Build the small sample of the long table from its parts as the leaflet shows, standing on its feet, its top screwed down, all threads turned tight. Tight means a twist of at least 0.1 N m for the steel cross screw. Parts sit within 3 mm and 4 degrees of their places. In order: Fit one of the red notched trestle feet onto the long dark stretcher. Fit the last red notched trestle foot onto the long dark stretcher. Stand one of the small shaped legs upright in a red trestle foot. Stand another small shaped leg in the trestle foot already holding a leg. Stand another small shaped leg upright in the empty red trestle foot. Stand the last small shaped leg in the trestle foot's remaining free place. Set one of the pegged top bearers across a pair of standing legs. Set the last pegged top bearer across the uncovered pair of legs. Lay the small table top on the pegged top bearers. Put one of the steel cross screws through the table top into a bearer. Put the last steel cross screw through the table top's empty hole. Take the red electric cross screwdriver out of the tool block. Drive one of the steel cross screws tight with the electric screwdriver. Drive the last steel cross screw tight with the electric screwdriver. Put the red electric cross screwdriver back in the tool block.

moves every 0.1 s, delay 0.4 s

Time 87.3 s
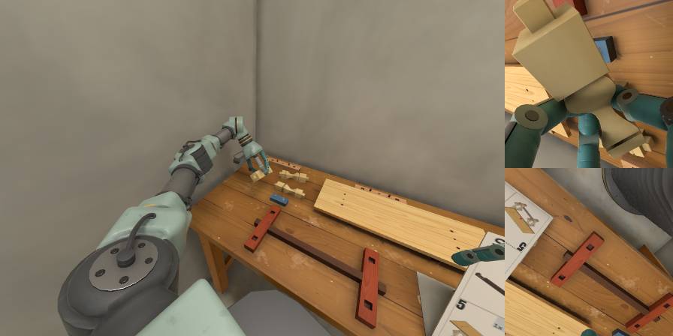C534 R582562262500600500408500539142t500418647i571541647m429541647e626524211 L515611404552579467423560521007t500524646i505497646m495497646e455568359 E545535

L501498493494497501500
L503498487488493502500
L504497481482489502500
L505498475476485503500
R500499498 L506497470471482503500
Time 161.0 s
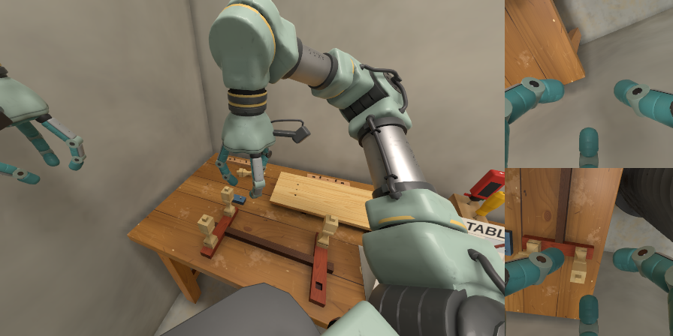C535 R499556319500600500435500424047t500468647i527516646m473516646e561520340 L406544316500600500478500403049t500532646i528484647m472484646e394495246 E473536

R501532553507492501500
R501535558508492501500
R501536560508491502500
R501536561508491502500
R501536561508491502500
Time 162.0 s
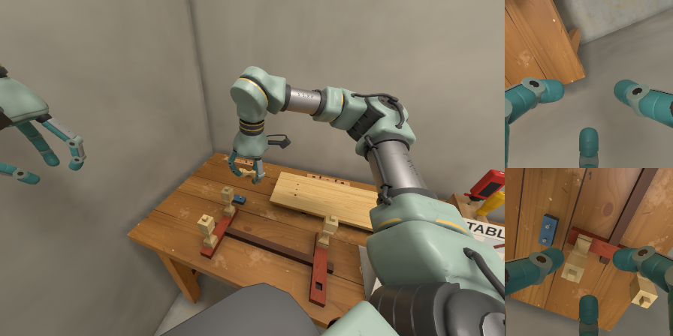C535 R499581360495599516451512413047t500468647i527516646m473516646e570534342 L406544316500600500478500403049t500532646i528484647m472484646e394495246 E473536

R498536561509491500500
R497536560509492500500
R497536561509492500500
R497536560509492500500
R497536561510491500500
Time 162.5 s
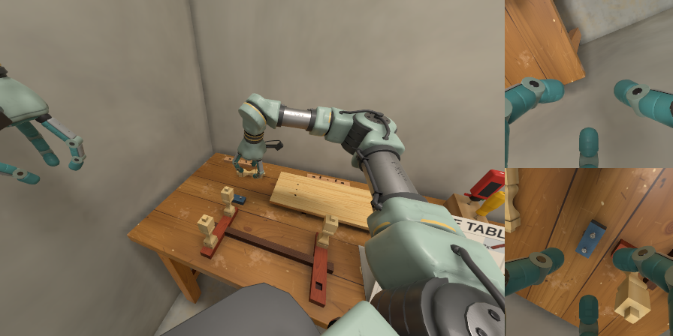C535 R498596385492596526462521410047t500468647i527516646m473516646e570543344 L406544316500600500478500403049t500532646i528484647m472484646e394495246 E473536

R497536561510491500500
R497536561510491500500
R497536561509492500500
R497535558509492500500
R497528544507494500500
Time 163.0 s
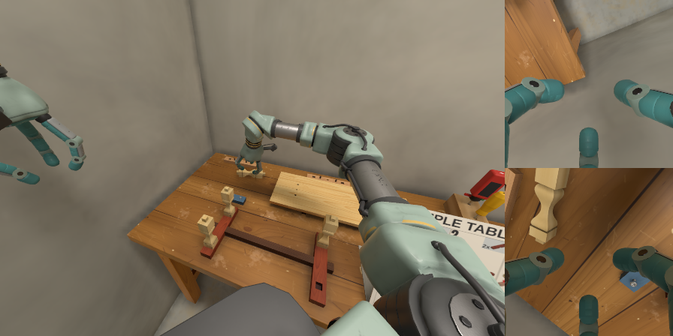C535 R498610408489593535472531409047t500468647i527516646m473516646e562553347 L406544316500600500478500403049t500532646i528484647m472484646e394495246 E473536

R498519529506496500500
hold
R499502505
hold
hold
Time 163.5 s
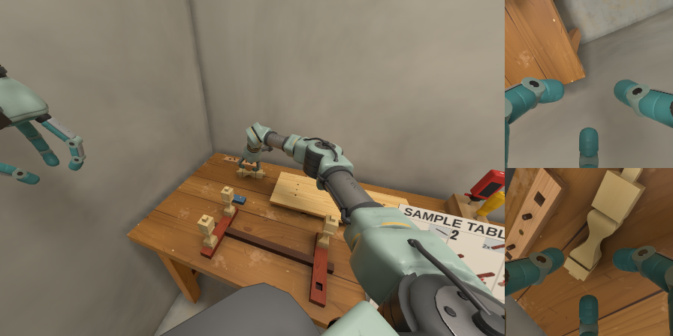C535 R497623429486590542482540410047t500468647i527516646m473516646e548563347 L406544315500600500478500403049t500532646i528484647m472484646e394495246 E473536

hold
hold
hold
R500498497
R499497496
hold
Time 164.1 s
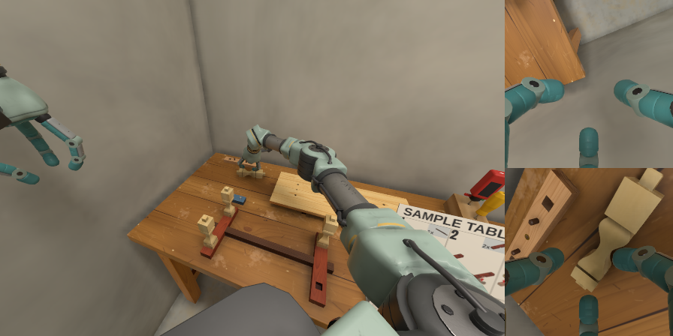C535 R497624431485589544482541411047t500468647i527516646m473516646e546564347 L406544315500600500478500403049t500532646i528484647m472484646e394495246 E473536

hold
hold
R500506497
R499514497
R499525497
R499530497
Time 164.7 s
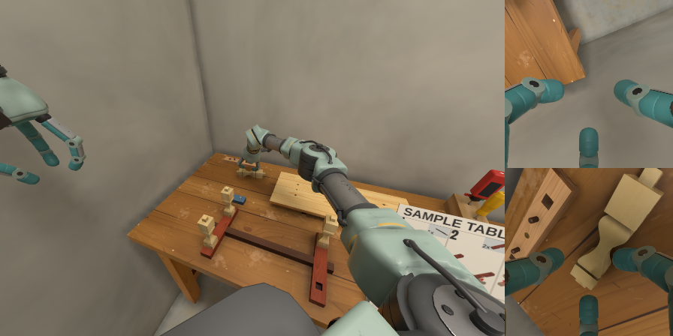C535 R496624431486589544482541411047t500468647i527516646m473516646e546564347 L406544315500600500478500403049t500532646i528484647m472484646e394495246 E473536

R499531497
R500528497
R500521497
R501514498
hold
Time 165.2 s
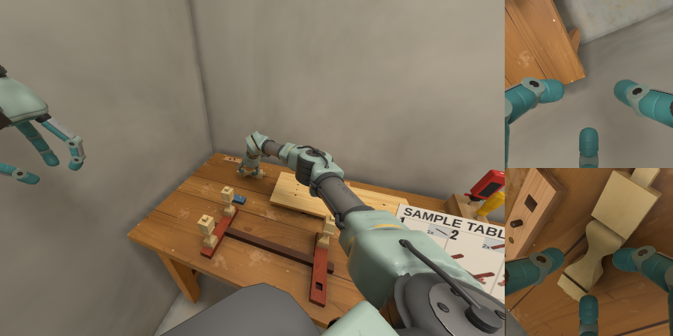C535 R496633431486589544482541411047t500468647i527516646m473516646e544570347 L406544316500600500478500403049t500532646i528484647m472484646e394495246 E473536

R500506498i503502501
Ri504504502
Rt500505500i500502503m503498500
Rt500506500i499501503m504498500
Rt500506500m504498500
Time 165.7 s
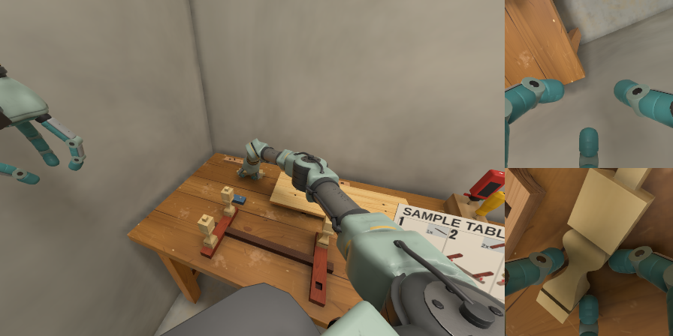C535 R496639431486589544482541411045t500468647i524513644m473516646e542573347 L406544316500600500478500403049t500532646i528484647m472484646e394495247 E473536

Rt500500499i499501502m499500500
Rt500500499i499501502m499500500
Ri499501502
Ri499501502
Ri499501502
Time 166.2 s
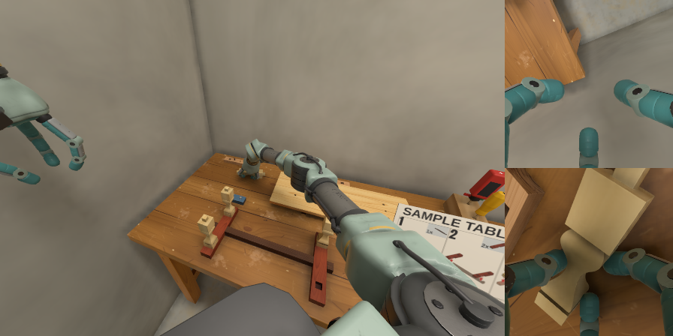C535 R496639431486589544482541411037t500471647i520510645m475515647e542573346 L406544316500600500478500403049t500532646i528484647m472484646e394495247 E473536

Ri499501502
Ri499501502
Ri499501502
Ri498501502
Ri498500502
